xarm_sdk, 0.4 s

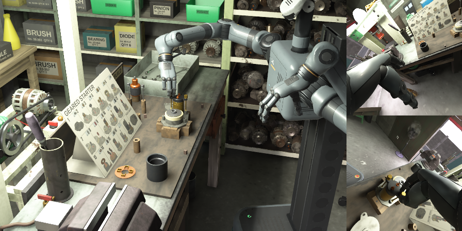R 544 -176 964, 0 4 -100, -2 100 4, 7, tips 16 35 123, 25 60 125, 6 58 124, -13 41 64. L 248 422 1176, 0 1 -100, -100 0 0, 96, tips 17 13 122, 29 -106 123, 6 -107 125, -18 -107 121. Base. Camera 676 1584 1848, -7 -87 -49, -100 8 -1
right.set_servo_cartesian([543.8, -176.0, 963.9, 178.0, 0.1, -179.0])
right.set_gripper_position(65)
right.move_thumb(16.0, 35.3, 123.2)
right.move_index(24.7, 59.8, 124.6)
right.move_middle(5.6, 58.4, 124.2)
right.move_ring(-13.2, 40.5, 64.5)
left.set_servo_cartesian([248.5, 421.8, 1175.7, 179.7, 0.4, -90.0])
left.set_gripper_position(850)
left.move_thumb(16.9, 12.7, 122.0)
left.move_index(29.1, -106.0, 123.5)
left.move_middle(5.6, -106.9, 124.6)
left.move_ring(-18.0, -107.0, 121.0)
base.move(0.0, 0.0, 0.0)

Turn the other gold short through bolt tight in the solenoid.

right.set_servo_cartesian([541.8, -174.9, 964.1, 177.8, 0.3, -222.1])
right.set_gripper_position(0)
right.move_thumb(18.5, 46.7, 119.7)
right.move_index(23.7, 53.0, 122.7)
right.move_middle(5.6, 52.6, 122.2)
right.move_ring(-13.2, 40.5, 60.1)
left.set_servo_cartesian([248.4, 422.4, 1175.6, 179.8, 0.4, -90.0])
